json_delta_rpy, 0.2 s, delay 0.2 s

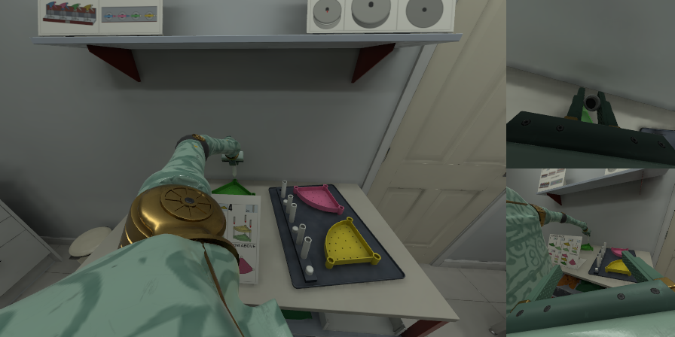R 344 -162 383, 1 100 -7, 99 0 17, 110. L 320 881 160, 25 60 -76, 91 -41 -2, 22. Base. Head 66 32. Camera 75 82 638, 35 77 -53, 91 -41 0

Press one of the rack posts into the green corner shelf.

{"left": {"position": {"x": 0.2, "y": 0.3, "z": -12.8}, "grip": 0.00}}
